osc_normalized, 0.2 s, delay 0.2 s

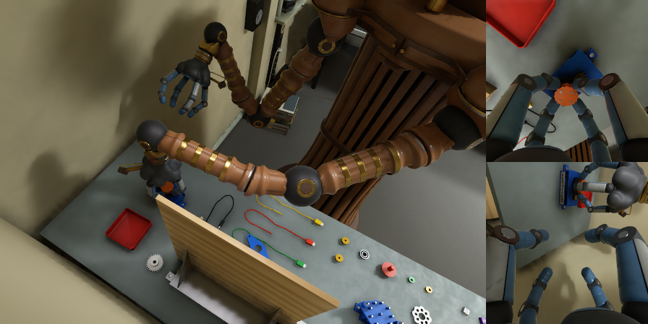R 552 -446 209, 76 23 -61, 64 -45 62, 91, tips 0 -55 179, 55 0 179, 0 55 179, -55 0 179. L 730 -253 86, 0 0 -100, 37 -93 0, 38, tips 0 27 178, 29 0 179, 2 -30 179, -28 -1 178. Base. Camera 883 231 965, -41 -39 -83, -77 63 9

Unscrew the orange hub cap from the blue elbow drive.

[0.000, 0.000, 0.000, 0.000, 0.000, 0.000, 0.07, 0.000, 0.000, 0.000, 0.000, 0.000, 0.000, 0.000, 0.000, 0.000, 0.000, 0.000, 0.000, 0.000, 0.001, -0.004, -0.007, 0.002, -0.341, 0.55, 0.000, 0.021, -0.002, 0.008, 0.000, -0.004, -0.001, -0.014, -0.005, -0.020, -0.001, -0.002, 0.000, 0.000, 0.000]
